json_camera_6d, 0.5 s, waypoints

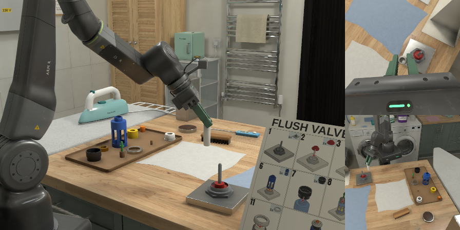R 100 19 1179, 59 78 19, -4 26 -96, 19. Base. Camera 1395, -1 -97 -26
{"arm": {"position": [0.100, 0.019, 1.179], "rotation": [0.807, -0.561, -0.187, -0.040, 0.265, -0.964], "gripper": 0.019}, "base": [0.000, 0.000, 0.000]}

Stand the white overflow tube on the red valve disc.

{"arm": {"position": [0.130, 0.049, 1.117], "rotation": [0.793, -0.531, -0.297, -0.182, 0.259, -0.949], "gripper": 0.015}, "base": [0.000, 0.000, 0.000]}
